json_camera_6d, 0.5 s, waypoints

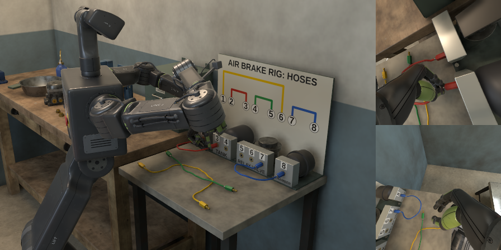R 98 5 1456, 23 56 80, 47 65 -59, 16, tips 15 31 124, 24 62 126, 6 62 125, -10 40 66, -21 39 60. L 82 93 1882, 49 87 0, 65 -37 -66, 0, tips 16 -38 125, 25 -51 126, 6 -50 126, -10 -43 56, -22 -42 51. Base. Camera 816, -1 -93 -36
{"right": {"position": [0.098, 0.005, 1.456], "rotation": [0.853, -0.509, 0.115, 0.470, 0.654, -0.593], "gripper": 0.016, "thumb": [0.015, 0.031, 0.124], "index": [0.024, 0.062, 0.126], "middle": [0.006, 0.062, 0.125], "ring": [-0.010, 0.040, 0.066], "little": [-0.021, 0.039, 0.060]}, "left": {"position": [0.082, 0.093, 1.882], "rotation": [0.573, -0.327, 0.752, 0.655, -0.369, -0.659], "gripper": 0.000, "thumb": [0.016, -0.038, 0.125], "index": [0.025, -0.051, 0.126], "middle": [0.006, -0.050, 0.126], "ring": [-0.010, -0.043, 0.056], "little": [-0.022, -0.042, 0.051]}, "base": [0.000, 0.000, 0.000]}

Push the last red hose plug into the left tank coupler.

{"right": {"position": [0.098, 0.005, 1.455], "rotation": [0.854, -0.507, 0.116, 0.469, 0.653, -0.594], "gripper": 0.016, "thumb": [0.015, 0.031, 0.124], "index": [0.023, 0.064, 0.125], "middle": [0.007, 0.064, 0.125], "ring": [-0.010, 0.040, 0.066], "little": [-0.022, 0.039, 0.060]}, "left": {"position": [0.096, 0.085, 1.897], "rotation": [0.566, -0.343, 0.749, 0.651, -0.371, -0.662], "gripper": 0.000, "thumb": [0.023, -0.087, 0.093], "index": [0.015, -0.025, 0.111], "middle": [0.003, -0.027, 0.110], "ring": [-0.010, -0.043, 0.056], "little": [-0.021, -0.041, 0.051]}, "base": [0.000, 0.000, 0.000]}
